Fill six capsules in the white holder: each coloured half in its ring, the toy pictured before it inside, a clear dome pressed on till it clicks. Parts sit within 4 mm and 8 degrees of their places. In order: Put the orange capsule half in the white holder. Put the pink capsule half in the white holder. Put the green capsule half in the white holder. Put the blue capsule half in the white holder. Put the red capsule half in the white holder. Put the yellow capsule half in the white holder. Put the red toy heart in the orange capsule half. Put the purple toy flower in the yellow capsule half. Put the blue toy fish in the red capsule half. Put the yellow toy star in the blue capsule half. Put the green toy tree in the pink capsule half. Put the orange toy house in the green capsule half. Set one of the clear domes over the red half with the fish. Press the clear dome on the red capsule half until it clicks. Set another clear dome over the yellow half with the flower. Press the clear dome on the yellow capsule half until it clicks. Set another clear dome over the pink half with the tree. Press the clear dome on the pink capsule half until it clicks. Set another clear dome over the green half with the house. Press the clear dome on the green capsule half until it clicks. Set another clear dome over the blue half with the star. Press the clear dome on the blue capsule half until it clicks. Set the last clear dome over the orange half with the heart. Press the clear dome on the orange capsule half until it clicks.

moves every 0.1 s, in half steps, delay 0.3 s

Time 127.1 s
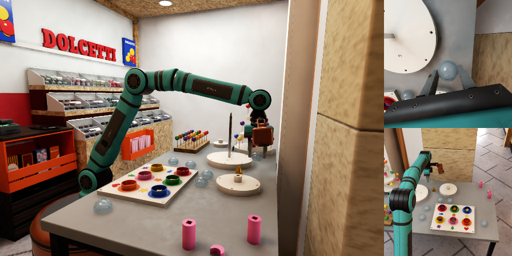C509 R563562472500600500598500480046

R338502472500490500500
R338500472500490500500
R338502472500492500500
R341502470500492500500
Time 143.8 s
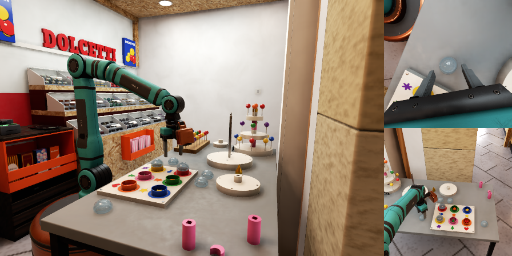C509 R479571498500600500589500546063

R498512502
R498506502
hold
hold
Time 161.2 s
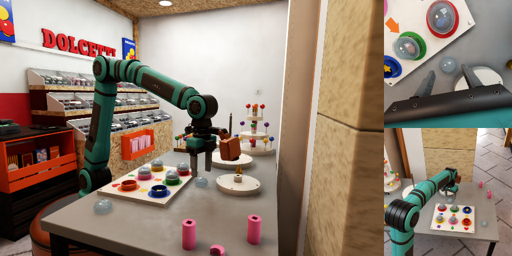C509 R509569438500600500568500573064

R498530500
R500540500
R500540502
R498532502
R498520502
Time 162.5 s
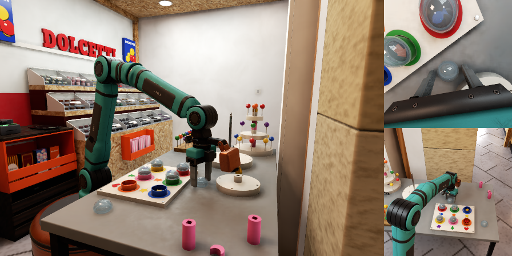C509 R509577438500600500568500573062

R500492502
R500480500
R497460495
R493436483
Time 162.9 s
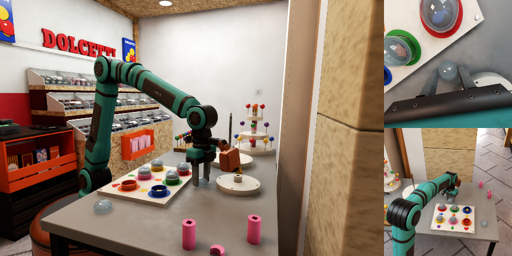C509 R509577438500600500568500573046

R484428459
R473434429
R457454404
R437472387
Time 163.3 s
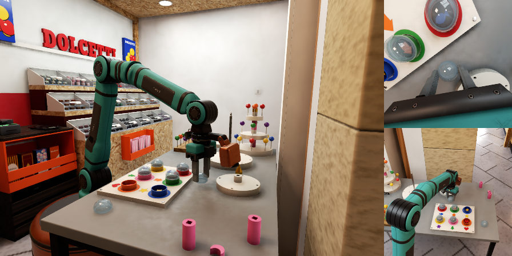C509 R508570436500600500568500573046

R414484395
R388492419
R373494449
R370498475
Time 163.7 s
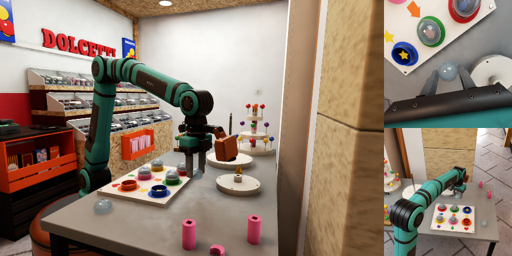C509 R502565423500600501568499573046

R388502492
R417508499
R449510502
R473508502
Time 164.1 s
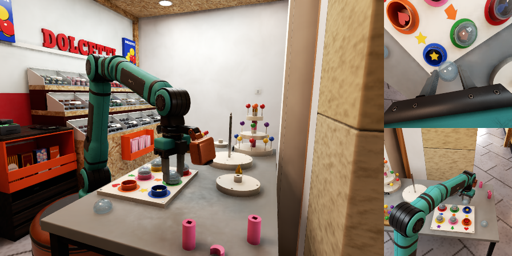C509 R484564414501600501568499573046

hold
hold
hold
hold
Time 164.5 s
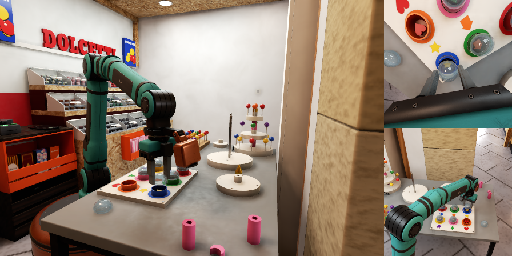C509 R476566414500600500568499573046

R500502502
R500508500
R500514500
R498514500
R498512502
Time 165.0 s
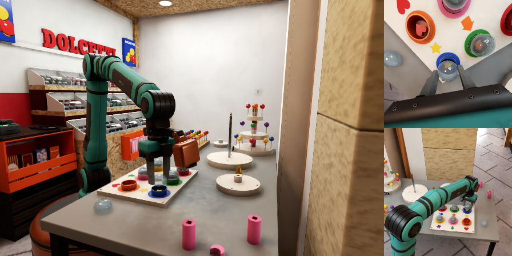C509 R475567414500600500568500573046

hold
R500504502
R500500502500500500513
hold
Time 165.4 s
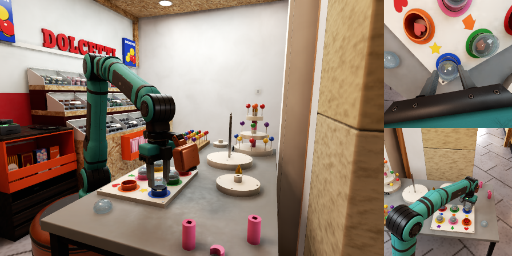C509 R475569414500600500568500573046

hold
hold
R500496502
R500488502
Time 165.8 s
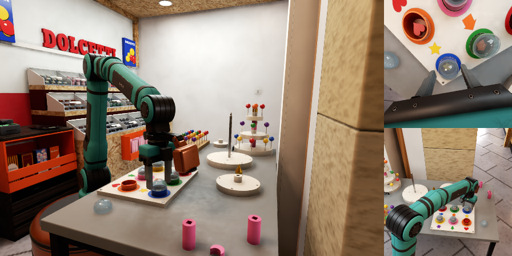C509 R475569414500600500568500573059

R500476502
R500468502
R500466502498500500460
R500474502498500500460
R498482502500500500460
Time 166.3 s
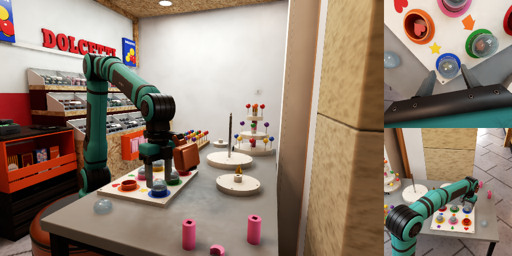C509 R475567414500600500568500573059

hold
hold
R500496500500500500460
hold
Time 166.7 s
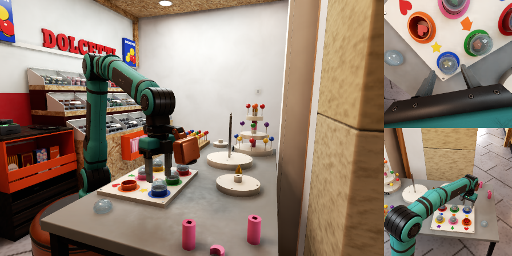C509 R475564414500600500568500573056

hold
R500498502
hold
hold
hold
